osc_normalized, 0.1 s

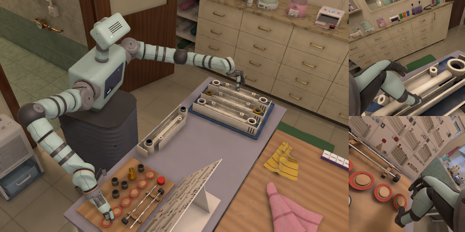R 416 -606 891, 1 0 -100, 88 -48 0, 30, tips 13 10 91, 13 69 91, 5 37 62. L 747 379 932, 41 -17 -90, -17 -98 11, 66, tips 13 0 104, 18 -79 105, 3 -79 105. Base. Camera 821 -1034 1968, -23 68 -69, 93 36 4

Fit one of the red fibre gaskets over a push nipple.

[-0.001, -0.013, -0.009, 0.004, 0.003, -0.007, 0.26, 0.000, 0.000, 0.000, 0.000, 0.000, 0.000, 0.000, 0.000, 0.000, 0.000, 0.000, 0.000, 0.000, 0.000, 0.000, -0.64, 0.000, 0.000, 0.000, 0.000, 0.000, 0.000, 0.000, 0.000, 0.000, 0.000, 0.000, 0.000]
